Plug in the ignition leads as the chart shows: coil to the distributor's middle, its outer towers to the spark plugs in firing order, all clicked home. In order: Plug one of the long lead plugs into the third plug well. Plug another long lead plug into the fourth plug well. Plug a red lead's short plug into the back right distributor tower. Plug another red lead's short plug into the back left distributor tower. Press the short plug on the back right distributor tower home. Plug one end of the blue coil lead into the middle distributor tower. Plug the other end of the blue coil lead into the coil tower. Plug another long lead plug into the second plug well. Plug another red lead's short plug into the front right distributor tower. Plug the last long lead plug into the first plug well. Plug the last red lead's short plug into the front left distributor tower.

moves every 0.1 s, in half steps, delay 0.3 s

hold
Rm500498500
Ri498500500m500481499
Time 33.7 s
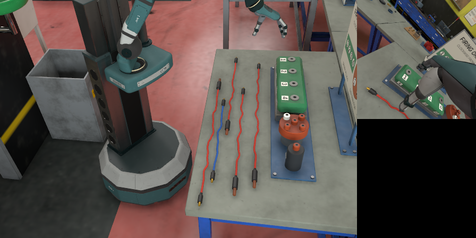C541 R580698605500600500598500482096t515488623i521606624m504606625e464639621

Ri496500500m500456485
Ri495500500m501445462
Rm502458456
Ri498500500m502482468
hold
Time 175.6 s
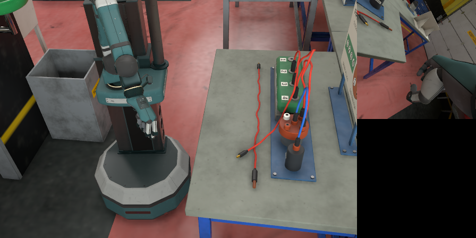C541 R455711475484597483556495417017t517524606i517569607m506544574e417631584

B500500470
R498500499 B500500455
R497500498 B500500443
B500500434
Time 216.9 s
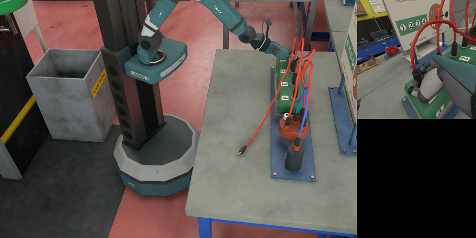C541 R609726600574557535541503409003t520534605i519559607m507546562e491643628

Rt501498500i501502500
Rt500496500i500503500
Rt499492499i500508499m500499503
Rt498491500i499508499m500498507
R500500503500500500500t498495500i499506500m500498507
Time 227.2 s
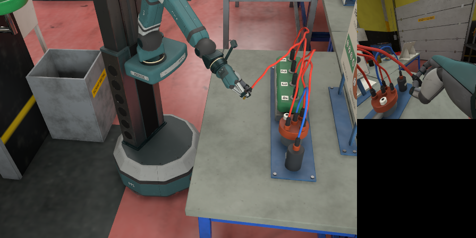C541 R550701507577560476484481403002t517535605i518558608m506545563e470639611

R579538504511498466500
R576538495509498474500
R569534484506498485500t503519490i505478484
R557528480503498492500
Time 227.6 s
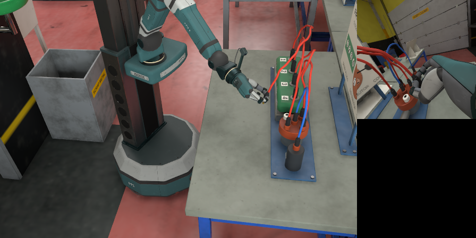C541 R567709509590539480480494402002t517535605i518558608m506545563e480646604

R543520480501498496500
R522510487
hold
R498498499
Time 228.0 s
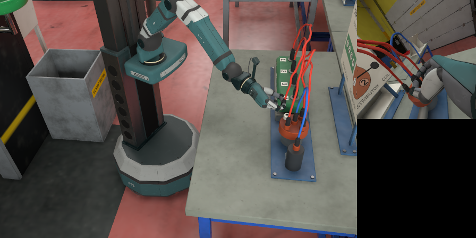C541 R580715506594530483482500402002t517535605i518558608m506545563e487653599

hold
hold
R498504499501500496500
R500508500502502491500
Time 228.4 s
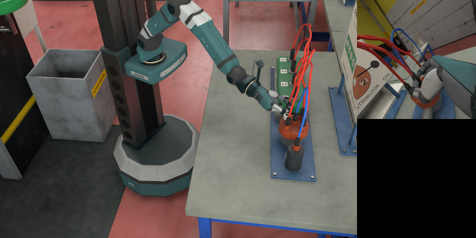C541 R583716505594529483482500402002t517535605i518558608m506545563e489655597

R500510500504502488500
R499508502504502488500
R499510502503502492500
R500512500501500496500
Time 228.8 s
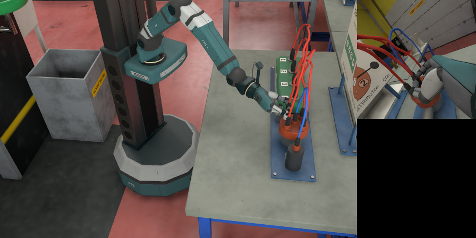C541 R583717505595525483481503402002t517535605i518558608m506545563e490656596

R500514500
R498514499501500498500
hold
hold
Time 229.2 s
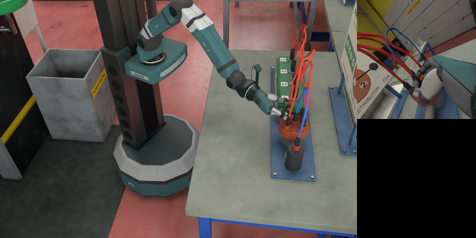C541 R583719505596521482481504402002t517535605i518558608m506545563e490657596

hold
R500514503
R500522503
R500530503
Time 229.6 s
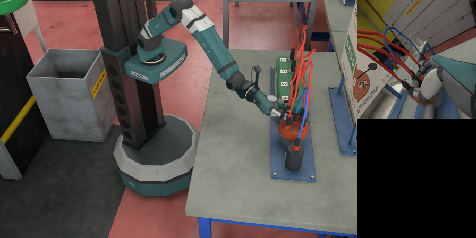C541 R583720505596520482481505402002t517534605i518558608m506545563e491658595

R499532502
R500530500
R502522501
Rt502520488i504479485
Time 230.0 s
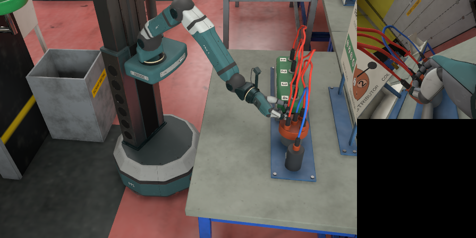C541 R583723505596520482481504402002t518535605i519558608m506545563e492659594

hold
hold
hold
R502512501
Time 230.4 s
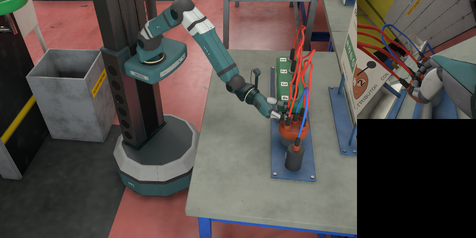C541 R583723505596520482481504402002t518535605i519558608m506545563e492660594

R502506501
R502500501
R502494501
hold
R500496500
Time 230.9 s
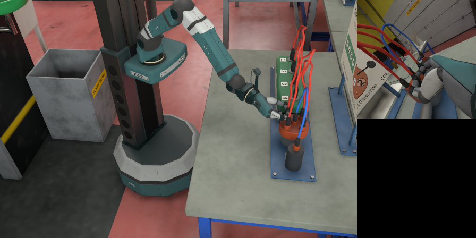C541 R583723505596521482481505402002t518535605i519558608m506545563e491659594

R498496499
hold
Rt503515492i503483490
Rt501505498i501494497
Rt500499500i500501500
Rt500497500i500503499
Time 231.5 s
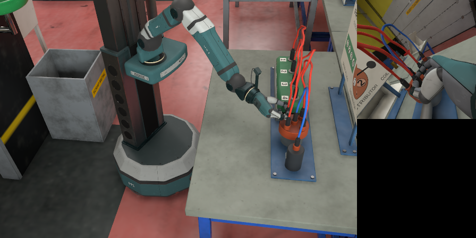C541 R583722505596521482481505402002t517535605i519558608m506545563e491659595

Rt500495500i500504499
Rt500491501i499508499m500499505
Rt501491502m500498507
Rt501497501i499504500m500499508
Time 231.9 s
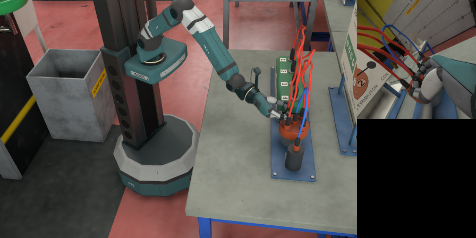C541 R583722505596521482481505402005t516533606i518561609m506545563e491659595

R497502500t501501500m500500506
R479498504500502500500i500499500m500500505
R458492509500504500500
R450488513500504500500
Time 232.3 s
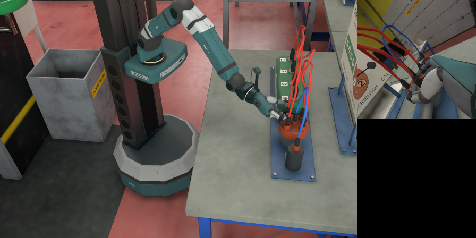C541 R583722505596521482481505402016t517525607i517568608m506543570e491658595

R457490510500504500500
R474496505
hold
R500500500
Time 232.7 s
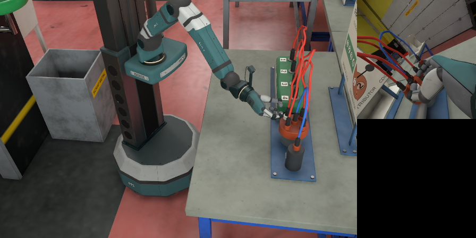C541 R576720506596521480478505402014t517526607i518567608m506543574e488655597

hold
R496498502t500499500i500501500
R478498506498502503500
R458496513495502506500t499494500i499506500
